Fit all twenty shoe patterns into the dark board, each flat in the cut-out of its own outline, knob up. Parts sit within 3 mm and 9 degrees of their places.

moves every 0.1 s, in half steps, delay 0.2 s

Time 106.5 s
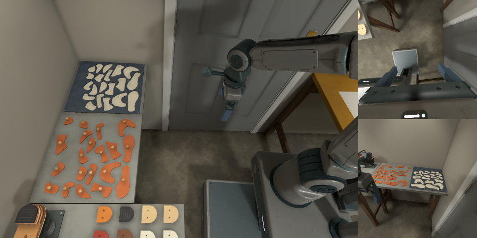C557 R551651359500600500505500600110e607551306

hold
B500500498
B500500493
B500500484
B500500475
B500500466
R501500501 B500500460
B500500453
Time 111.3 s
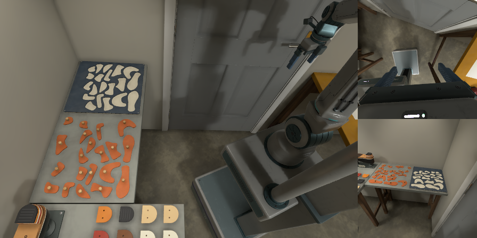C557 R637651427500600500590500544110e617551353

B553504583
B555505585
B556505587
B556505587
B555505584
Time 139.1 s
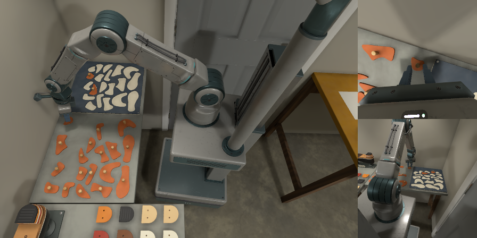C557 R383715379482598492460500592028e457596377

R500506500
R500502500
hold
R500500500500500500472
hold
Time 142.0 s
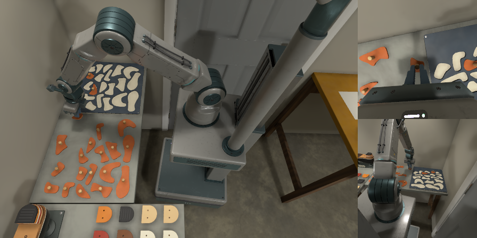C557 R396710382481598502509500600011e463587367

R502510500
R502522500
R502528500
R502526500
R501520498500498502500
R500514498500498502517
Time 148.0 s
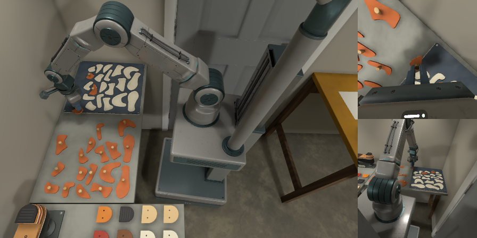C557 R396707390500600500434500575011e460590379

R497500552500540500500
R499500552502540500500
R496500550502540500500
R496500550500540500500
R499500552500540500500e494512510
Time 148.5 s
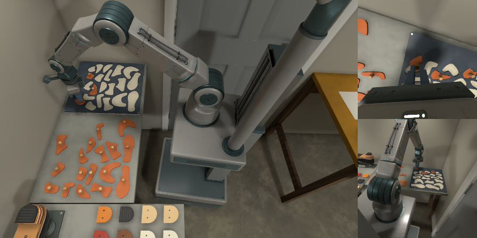C557 R395707404500600500465500594011e459592383

R499500552500540500500e492514508
R496500550500540500500
R496500550500540500500
R499500552500540500500
R499500552500540500500
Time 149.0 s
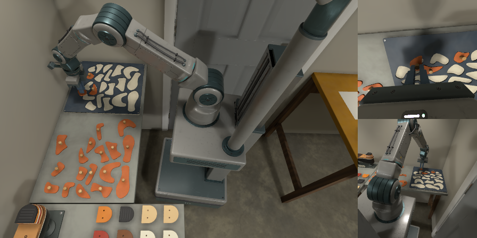C557 R394707417500600500501500600011e457595386

R496500550500540500500
R496500550500540502500
R499500552500542500500
R499500552500542500500
R496500550502540500500
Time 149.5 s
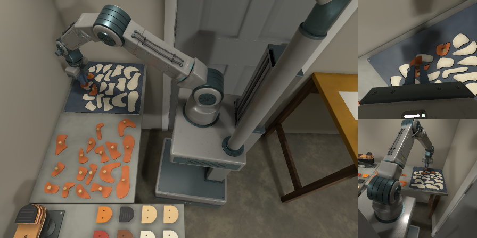C557 R393707430500600500537501593011e456599391

R496500550502540500500
R496500550500540500500
R499500552500540500500
R499500552500540502500
R498500550500540502500
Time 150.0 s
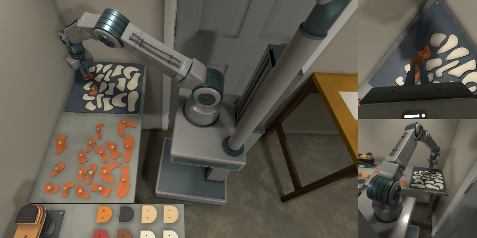C557 R393707443500600500568500573011e454605396

R496500550500540500500
R496500550500540500500
R498502548500540500500
R499504544500540500500
R499506535500538500500
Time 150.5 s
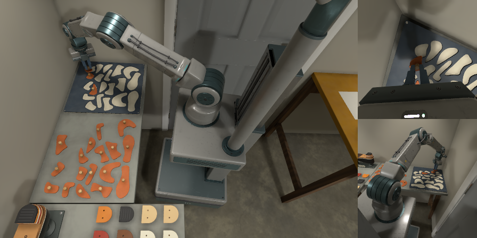C557 R392707456500600500590500544011e453612403

R498506525500532500500
R500506515500522500500
R500506506500514500500
R499506502
hold
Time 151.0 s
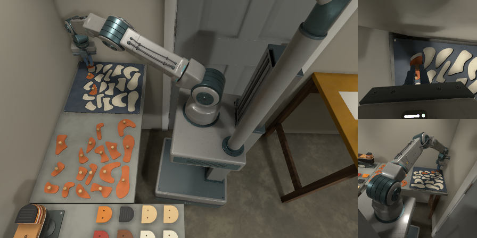C557 R392709463500600500598500518011e452618408

R500502500500502500500
hold
hold
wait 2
R500510500
R502520501500498500500
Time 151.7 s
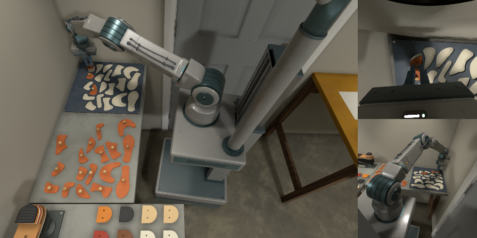C557 R392709464500600500599500515011e452619408

R502526501
R502524500
R500520500
R500514500500500500517
hold
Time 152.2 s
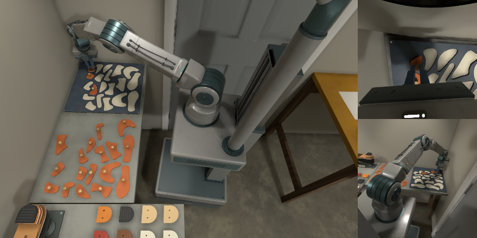C557 R392714464500600500599500516011e451621409

hold
hold
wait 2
R500484500
R500470500
R500460492500492502500
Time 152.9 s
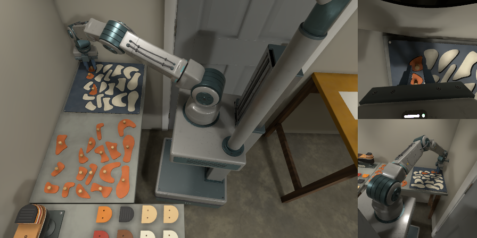C557 R392716464500600500599500516028e451622409

R499462480500482500500
R499474457500470500500e499466465
R498486436500462500500
R499494416500460500500
R500496401500460500500
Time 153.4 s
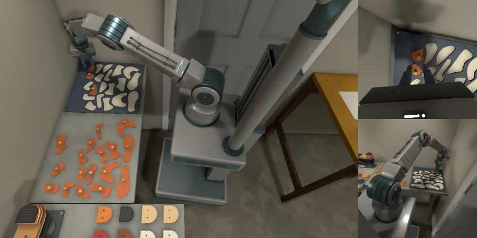C557 R392707456499600500594501535028e452613402

R500500395500460500500
R498500393500458500500
R498500395500458498500
R498500395500460500500
R500500395500460500500
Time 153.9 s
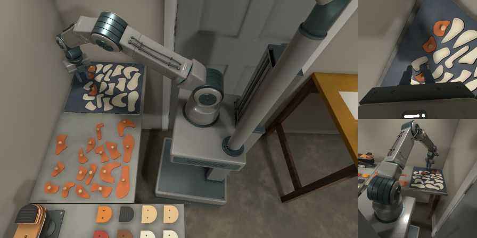C557 R391707432499600500577501564028e453604390

R500498395500460500500
R500498395500460500500
R498500395500460500500
R498500395500460500500e507488447
R498500395500460498500
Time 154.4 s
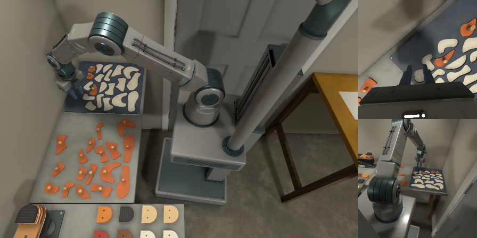C557 R391707405499600500550500587028e456597377

R500500395500460498500
R500500395500460500500
R500500395500458500500
R498500395500458500500
R498500395498460500500
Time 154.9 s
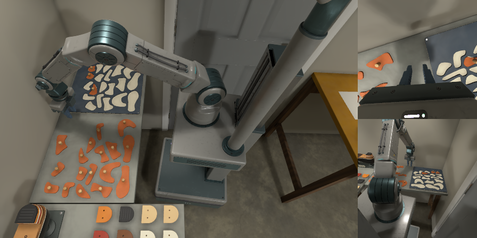C557 R391707377500600500515500599028e458594364

R498500395498460500500
R498498395500460500500
R498500395500460500500
R500500395500460500500
R500500397500460500500
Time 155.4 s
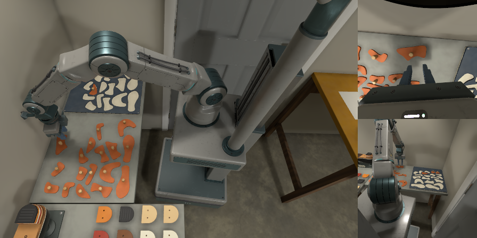C557 R390707347500600500475500597028e460596352

R500504401500460500500
R500508409498460500500
R498512428498462500500e500524469
R499512449500468500500e498522476
R500512469500476500500e497516486
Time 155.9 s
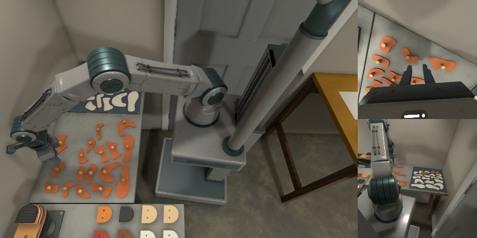C557 R390708325500600500445500584028e460600344

R500510485500486500500
R499508496500494500500
R500504498500498500500
hold
hold
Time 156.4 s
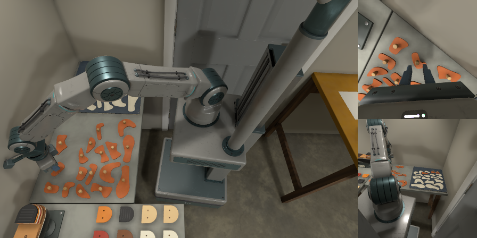C557 R390711319500600500433500574028e460604340

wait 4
R500500502
hold
hold
hold
R500510500
R500520500
R500526500
R500524500
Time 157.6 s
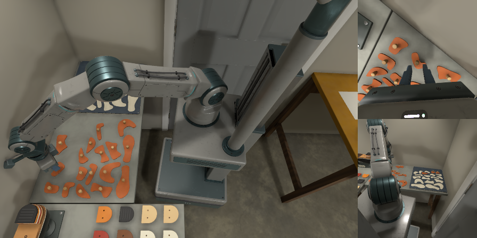C557 R390712319500600500433500574028e459605340

R500518500
R500512500
hold
hold
R500500500500498500472
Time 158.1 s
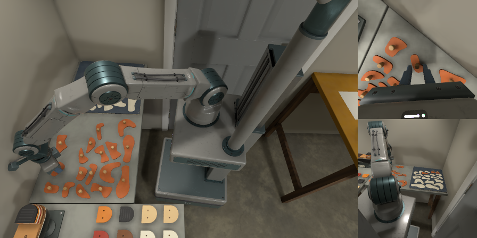C557 R390717319500600500433500574028e458608340

hold
hold
hold
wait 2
R500482500
R500464502498502500500
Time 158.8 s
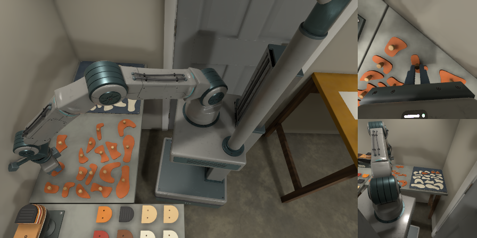C557 R389717319500600500432500574011e458608340

R501452506498510500500
R501456512500520500500
R502470522502530500500
R501484535500536500500
R502494547500540500500
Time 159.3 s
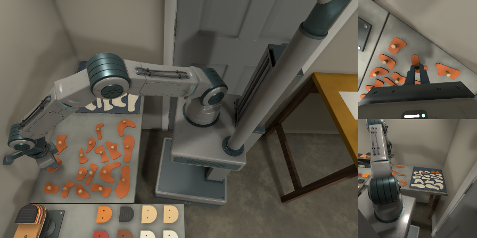C557 R390708321500600499440500580011e460602341

R500498556500540500500
R500500558500540500500
R501500560500540500500
R503500559500542500500
R502498557500542500500
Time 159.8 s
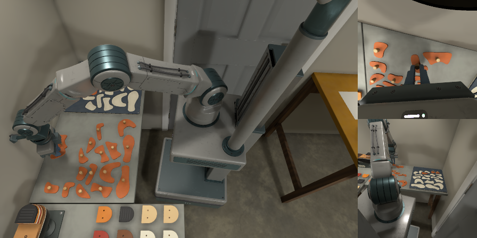C557 R390707334499600499471500596011e461598345

R502500557502540500500
R500500558500540500500
R500500558500540500500
R501498560500540500500
R503500559500540500500
